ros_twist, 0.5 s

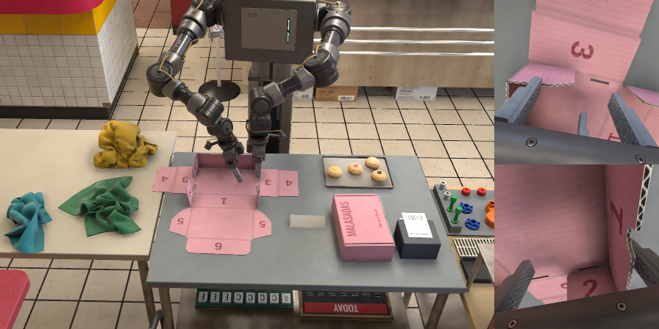R 501 -61 816, -3 36 -93, -100 -8 1, 110. L 531 11 860, -2 -1 -100, 100 8 -2, 82. Camera 2071 164 2092, -78 -10 -62, -13 99 0

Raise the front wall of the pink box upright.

right_twist: {linear: {x: 0.008, y: 0.000, z: -0.053}, angular: {x: 0.00, y: 0.00, z: 0.00}}
right_gripper: {position: 0.110}
left_twist: {linear: {x: 0.008, y: -0.001, z: 0.040}, angular: {x: 0.00, y: -0.01, z: 0.00}}
left_gripper: {position: 0.082}
